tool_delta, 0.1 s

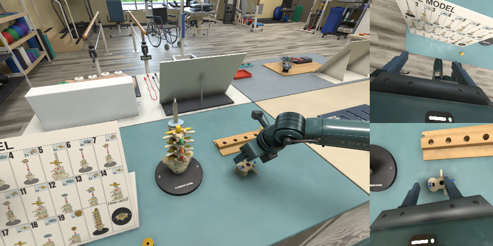R 203 447 391, -20 90 38, 88 0 47, 60. L -387 145 136, 0 100 0, 95 0 31, 110. Base. Head -18 38. Camera 525, 0 62 79, 100 0 0

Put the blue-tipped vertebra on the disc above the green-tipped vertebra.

R499499502508500482500
